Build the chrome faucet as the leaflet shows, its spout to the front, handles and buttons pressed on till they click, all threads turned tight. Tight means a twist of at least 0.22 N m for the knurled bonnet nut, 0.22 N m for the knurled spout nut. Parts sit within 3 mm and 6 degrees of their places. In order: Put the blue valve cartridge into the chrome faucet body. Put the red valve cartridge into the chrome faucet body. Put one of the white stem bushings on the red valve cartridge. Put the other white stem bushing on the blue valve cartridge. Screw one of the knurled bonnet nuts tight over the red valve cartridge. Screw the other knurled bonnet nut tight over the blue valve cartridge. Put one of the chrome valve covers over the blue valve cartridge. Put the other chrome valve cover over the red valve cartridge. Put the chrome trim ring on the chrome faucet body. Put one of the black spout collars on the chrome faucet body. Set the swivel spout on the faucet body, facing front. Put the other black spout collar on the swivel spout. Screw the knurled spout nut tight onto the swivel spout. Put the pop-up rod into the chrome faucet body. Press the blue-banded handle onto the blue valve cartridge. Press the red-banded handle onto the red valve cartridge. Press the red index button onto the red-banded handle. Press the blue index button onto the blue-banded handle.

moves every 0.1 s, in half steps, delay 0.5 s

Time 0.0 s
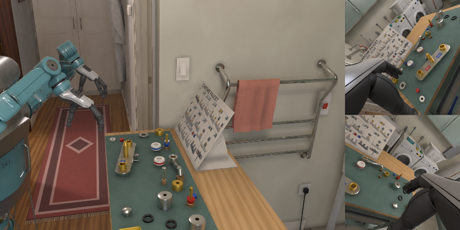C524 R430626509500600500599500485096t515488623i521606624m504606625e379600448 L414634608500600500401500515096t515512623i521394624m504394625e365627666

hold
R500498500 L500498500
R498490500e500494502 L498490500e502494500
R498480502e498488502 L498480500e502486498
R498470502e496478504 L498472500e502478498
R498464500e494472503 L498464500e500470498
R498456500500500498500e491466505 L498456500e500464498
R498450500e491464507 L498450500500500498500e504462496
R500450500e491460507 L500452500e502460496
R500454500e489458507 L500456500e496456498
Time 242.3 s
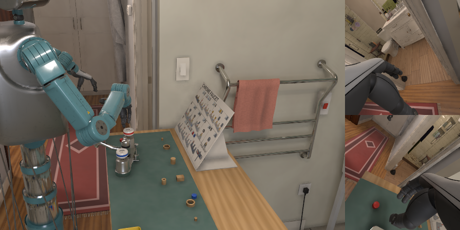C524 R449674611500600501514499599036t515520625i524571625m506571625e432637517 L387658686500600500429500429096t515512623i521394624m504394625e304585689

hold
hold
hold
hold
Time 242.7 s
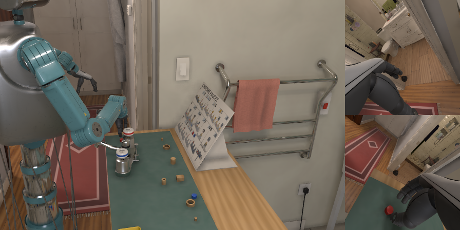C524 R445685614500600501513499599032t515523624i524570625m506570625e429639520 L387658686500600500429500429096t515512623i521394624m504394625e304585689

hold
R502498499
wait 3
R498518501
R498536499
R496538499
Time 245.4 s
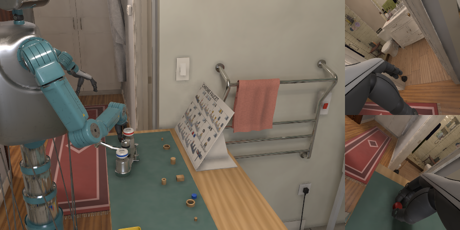C524 R445692614500600502513498599014t516532625i524561626m507562625e427640520 L387658686500600500429500429096t515512623i521394624m504394625e304585689

R503464497
R508438490
R515420480m499495498
R521408470500502500500
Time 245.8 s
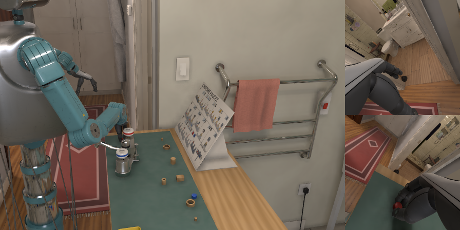C524 R445692614500600501513499599013t515533624i524560625m507562625e427640520 L387658686500600500429500429096t515512623i521394624m504394625e304585689

R524406465
R530416457498502501500
R543436443498502501500
R547458440500502500500e521480453
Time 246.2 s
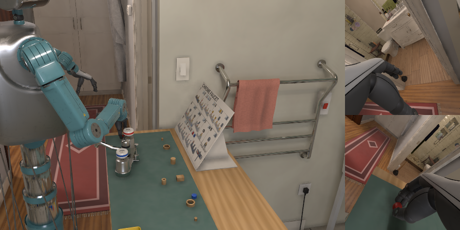C524 R446683613500600502513498599012t515533625i524560626m507561626e430638517 L387658686500600500429500429096t515512623i521394624m504394625e304585689

R540476448500502500500
R524488467
R511496485
R503498497
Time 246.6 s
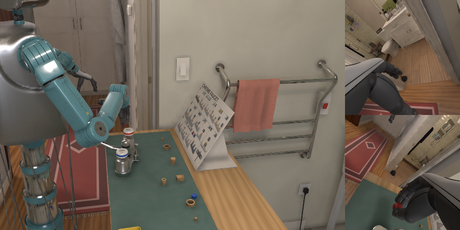C524 R452665605501600501514498599012t515533625i524560626m506561625e437634510 L387658686500600500429500429096t515512623i521394624m504394625e304585689

R502500499500502500500
hold
hold
R488510495
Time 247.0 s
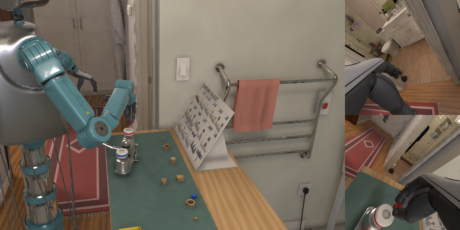C524 R459660595501600501515498599012t515533625i524560626m506561625e439631504 L387658686500600500429500429096t515512623i521394624m504394625e304585689

R479518489
R483520490
R495518495
R500518500
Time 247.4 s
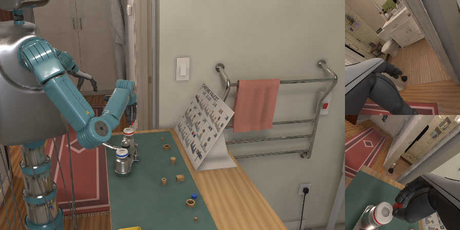C524 R459660595501600501516498599012t515533625i524560626m506561625e439631504 L387658686500600500429500429096t515512623i521394624m504394625e304585689

R500518500
R500512500
R500506500
hold
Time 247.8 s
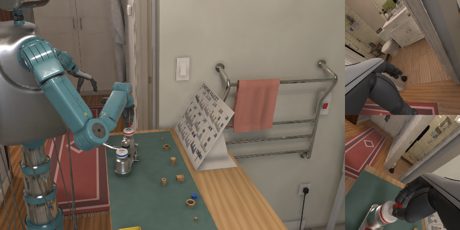C524 R456663593501600502516498599012t515533625i524560626m506561625e437632501 L387658686500600500429500429096t515512623i521394624m504394625e304585689

hold
hold
hold
Rt501507498i500497499m500497499
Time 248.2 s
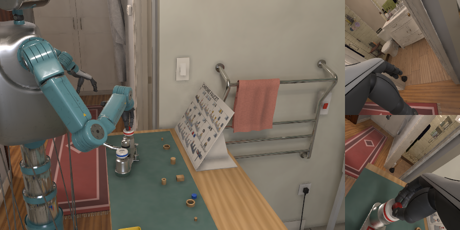C524 R456666593501600501516499599012t515533625i524560626m506561625e436633501 L387658686500600500429500429096t515512623i521394624m504394625e304585689

Rt500502500i500499500m500499500
Rt500499500i500501500m500501500
Rt500499500i500502500m500501500
Rt500499500i500502500m500502500
R501496502t500498500i500503500m500503500
R502486508t500494500i500506500m500506500
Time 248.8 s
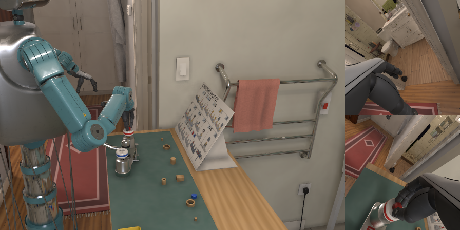C524 R456666593501600501516499599012t515533625i524560626m506561625e436633501 L387658686500600500429500429096t515512623i521394624m504394625e304585689

R502476516t500491499i500509500m500509500
R503482526t500493499m500506500
R504494532t500497500
R504502524t500499500
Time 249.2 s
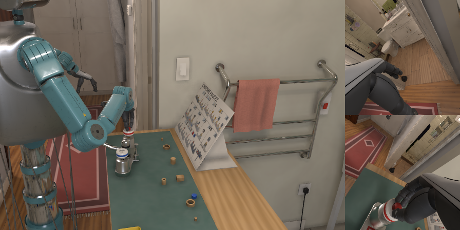C524 R456666594501600501516498599017t515530625i524562626m506563626e436633501 L387658686500600500429500429096t515512623i521394624m504394625e304585689

R503506510
R500514500
R499522498
R500526500
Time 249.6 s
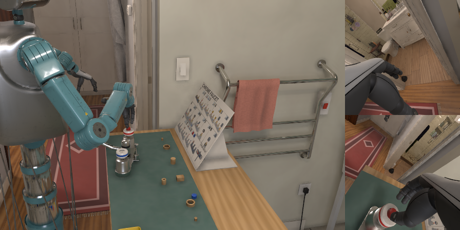C524 R457663598501600502516498599033t515523624i524570626m506571626e438633506 L387658686500600500429500429096t515512623i521394624m504394625e304585689

R500532500t500501500
R499534498
hold
Rt500503500
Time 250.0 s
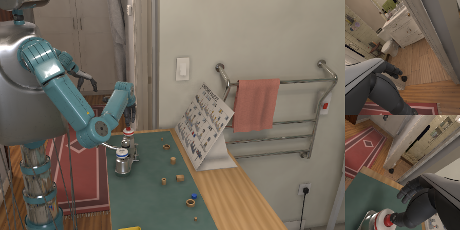C524 R457664600501600502516498599034t515522625i524571626m506571626e437633507 L387658686500600500429500429096t515512623i521394624m504394625e304585689

hold
Rt500504501
R499522496
R499504496
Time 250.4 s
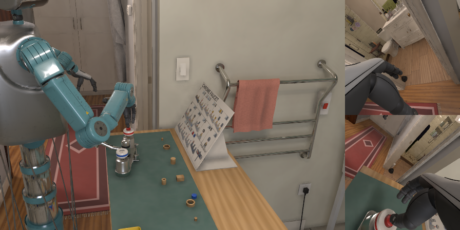C524 R457665600501600501516499599035t515521624i524571626m506571626e438633508 L387658686500600500429500429096t515512623i521394624m504394625e304585689

R504490491t501504500
R512476482504504501500
R527476462504512499500t501500500
R547490434502520499500t500498500
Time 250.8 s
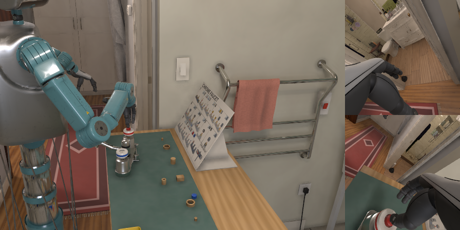C524 R457665600501600500516500599034t515522624i524571626m506571626e438633509 L387658686500600500429500429096t515512623i521394624m504394625e304585689

R559504419500524500500
R564508413500526500500
R564512413500526500500
R564514413500526500500e484480440
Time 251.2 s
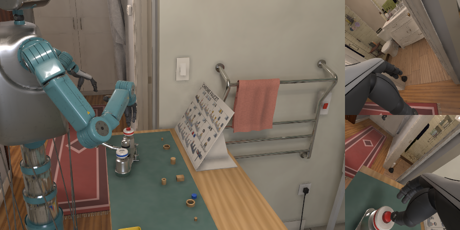C524 R460661596500600501520499598030t515525625i524571626m506571626e439632505 L387658686500600500429500429096t515512623i521394624m504394625e304585689

R564516413500526500500
R564516413500526500500
R563518416500526500500
R563520416498526501500
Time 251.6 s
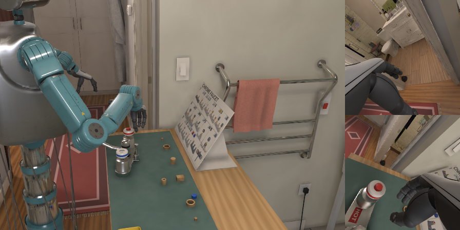C524 R473662578501600502537498593032t515523625i524571626m506571626e437627490 L387658686500600500429500429096t515512623i521394624m504394625e303585689

R563522416498526501500
R563524416500526500500
R563526416500526500500
R563528416500526500500
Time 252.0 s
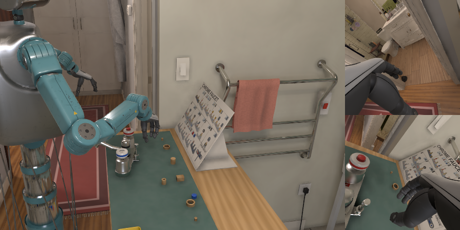C524 R486666560500600502554498584033t515523625i524571626m506571626e434623479 L387658686500600500429500429096t515512623i521394624m504394625e303585689

R561530416500524500500
R561532416498524501500
R561532416498526499500
R561532418499526498500
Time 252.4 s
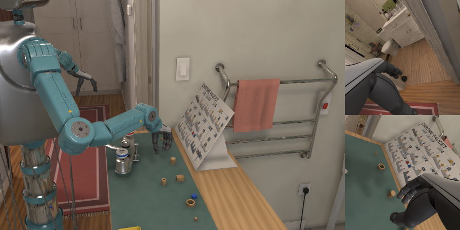C524 R499671543500600502569499573033t515523625i524571626m506571626e433619473 L387658686500600500429500429096t515512623i521394624m504394625e303585689

R560534420500524500500
R560536420500524500500
R552534429498522501500
R541526444498518499500
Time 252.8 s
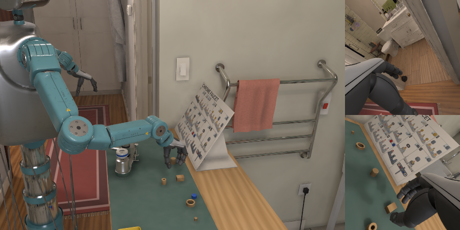C524 R512677525500600501581499559033t515523625i524571626m506571626e433617472 L387658686500600500429500429096t515512623i521394624m504394625e303585689

R526516464499512498500
R512508484
hold
hold
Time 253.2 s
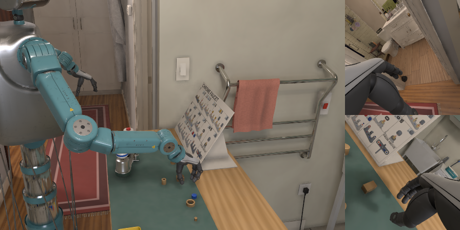C524 R524684509500600502590499545033t515523625i524571626m506571626e437618476 L387658686500600500429500429096t515512623i521394624m504394625e304585689

hold
R500514500496500501500
R499526498
R500528500496498501500
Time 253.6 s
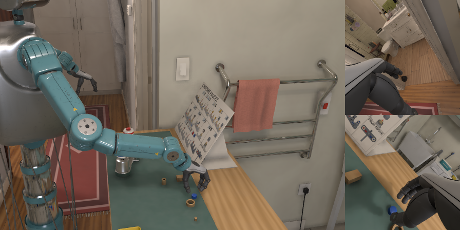C524 R528686504501600502592499540033t515523625i524571626m506571626e439618479 L387658686500600500429500429096t515512623i521394624m504394625e304585689

R500522500
R498514501
hold
hold
hold
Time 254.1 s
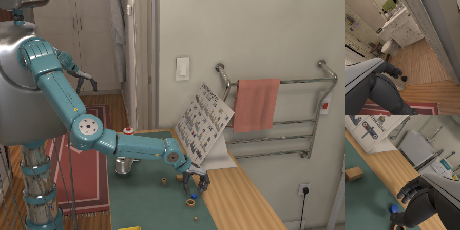C524 R528690504500600500592500540033t515523625i524571626m506571626e440620481 L387658686500600500429500429096t515512623i521394624m504394625e304585689

Rt500504500i500495500m500497500
Rt500506500i500493500m500494500
Rt500506500i500493500
Rt500505500i500493500m500494500
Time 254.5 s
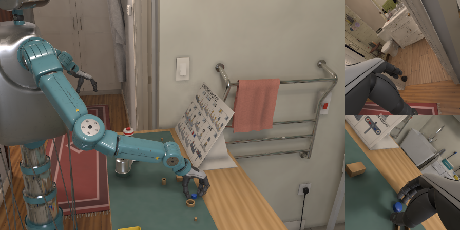C524 R528692504500600499591500541033t515523625i524571626m506571626e440620482 L387658686500600500429500429096t515512623i521394624m504394625e304585689

Rt500505500i500493500m500494500
Rt500505500i500493500m500494500
Rt500505499i500492499m500494499
Rt500503499i499497499m500498499
Rt500508497i499496498m500498498
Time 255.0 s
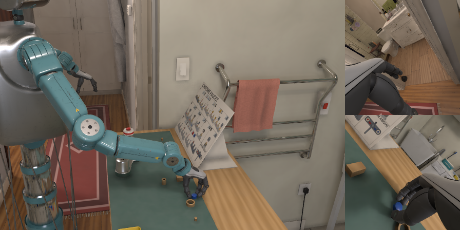C524 R528692504500600499591500541019t515529625i524563626m506565626e440620482 L387658686500600500429500429096t515512623i521394624m504394625e304585689

Rt501510497m500497498
R500496500
R497478503i499495499m500496499
R487458507500496500500
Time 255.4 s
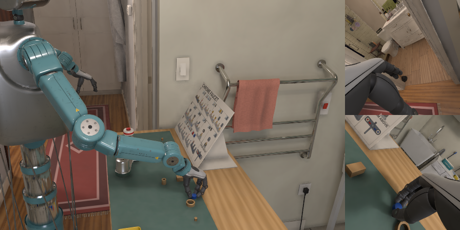C524 R528692504500600499591500541013t515531625i525558626m506560626e440620482 L387658686500600500429500429096t515512623i521394624m504394625e304585689

R460450523500486500500
R433452538500476500500
R417456546501470502500
R416456549502470501500e460476450
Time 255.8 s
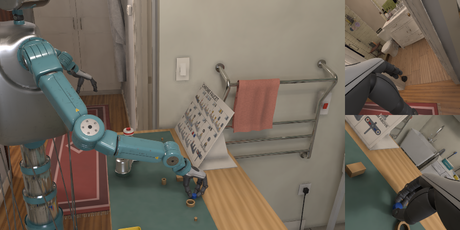C524 R527690504500600499591500541012t515532624i524558626m506561625e439620481 L387658686500600500429500429096t515512623i521394624m504394625e304585689

R416458549502470501500e464476458
R416460549501470502500
R414462549501468502500
R414464549501468502500
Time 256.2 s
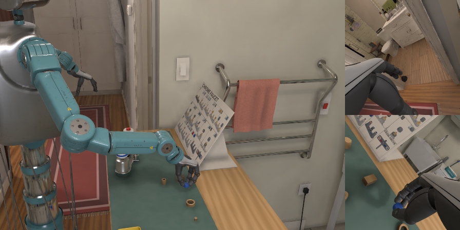C524 R516680511500600499585500553012t515532624i524558626m506561626e432615469 L387658686500600500429500429096t515512623i521394624m504394625e304585689

R412466552501468502500
R412468552501468502500
R412472552502468501500
R414474549502468501500
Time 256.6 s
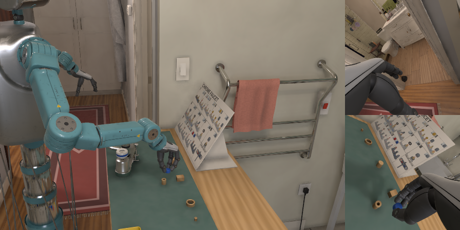C524 R498672521500600499571501570012t515532624i524558626m506560626e426610461 L387658686500600500429500429096t515512623i521394624m504394625e304585689

R414476549500468500500
R416480549500470500500
R430484541501476502500
R448490530501482502500
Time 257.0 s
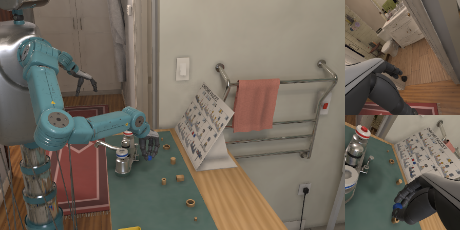C524 R480665531500600499553501585012t515532624i524558626m506560626e422605457 L387658686500600500429500429096t515512623i521394624m504394625e304585689

R473494515
hold
R500500500501498502500
hold
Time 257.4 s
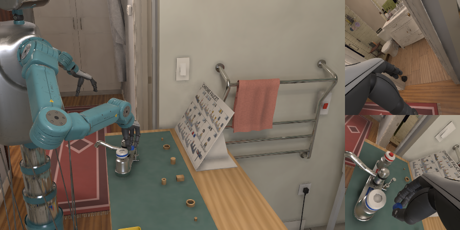C524 R463661541500600499534501594012t515532624i524558626m506560626e422604456 L387658686500600500429500429096t515512623i521394624m504394625e304585689

R502500499500500500500
R494506502
R480514503
R478520504
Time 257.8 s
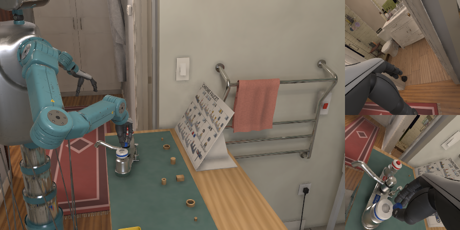C524 R459660543500600499530501595012t515532624i524558626m506560626e422604456 L387658686500600500429500429096t515512623i521394624m504394625e304585689

R486520502
R496518501
R500518500
R500516500
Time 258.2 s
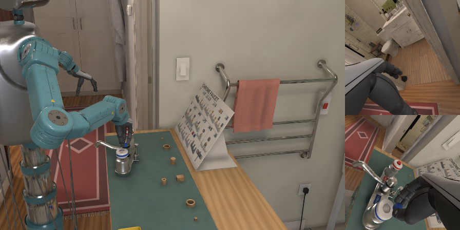C524 R458661543500600499530501595012t515532624i524558626m506560626e421605456 L387658686500600500429500429096t515512623i521394624m504394625e304585689

R500510500
R500504500
Rt502509498i498494498m500495498
hold
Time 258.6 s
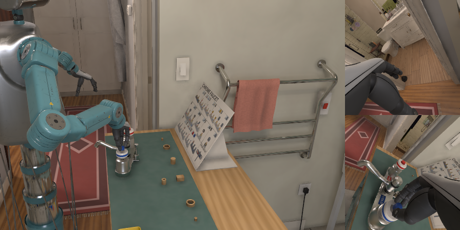C524 R456665544500600499530501595012t515532624i524558626m506560626e419607457 L387658686500600500429500429096t515512623i521394624m504394625e304585689

hold
Rt500504499i500497499m500498499
R502498499t499500500i501500500m500501500
Rt499499500i500501500
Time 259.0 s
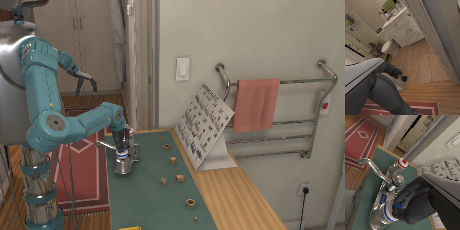C524 R456667544500600499530501595012t516532624i524558626m506560626e419607457 L387658686500600500429500429096t515512623i521394624m504394625e304585689

Rt500499500i500502500m500502500
R500500500t500498500i499502500m500502500
R500498500t500497500i500503500m500503500
R502486506t499492500i499511500m500508500
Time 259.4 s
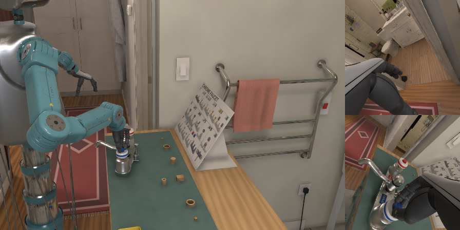C524 R456667544500600499530501595013t516531625i525558626m506561626e419607457 L387658686500600500429500429096t515512623i521394624m504394625e304585689

R504476515i500511499m500508499
R509482527t500496499i500508499
R510494532m500502500
R508502523
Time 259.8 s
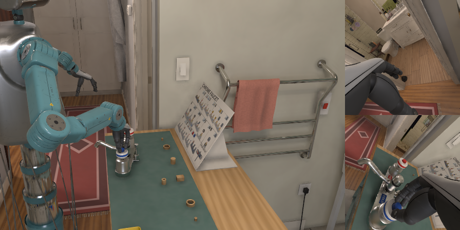C524 R456666544500600499530501595018t516529625i524561626m506563626e419607457 L387658686500600500429500429096t515512623i521394624m504394625e304585689

R503506510i500499500
R500514500
R499520498
R500524500
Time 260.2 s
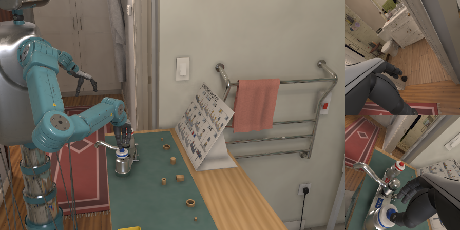C524 R458663548500600499530501595033t515523624i524571625m506571625e423609460 L387658686500600500429500429096t515512623i521394624m504394625e304585689

R499532498t499500501
R499532496
R499532496
hold
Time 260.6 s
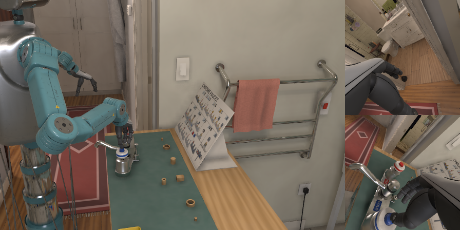C524 R458665550500600500530500595033t516523624i524571625m506571625e423611461 L387658686500600500429500429096t515512623i521394624m504394625e304585689

hold
hold
R501514496t500494502i500507500m500507500
R501496496t500486502i500513500m500513500
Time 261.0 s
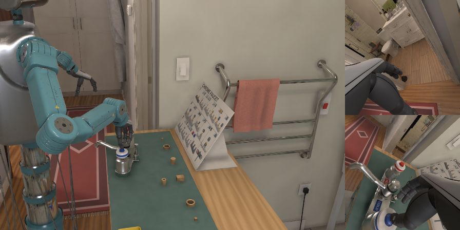C524 R458665550500600498530502595033t515522624i524570625m506571625e424612462 L387658686500600500429500429096t515512623i521394624m504394625e304585689

R501478498t500477501i500517500m500517500e494492491
R498462499t499479499
R498444501t500492499i500507500
R501436502t500500499
R501444502t500503500m500501500
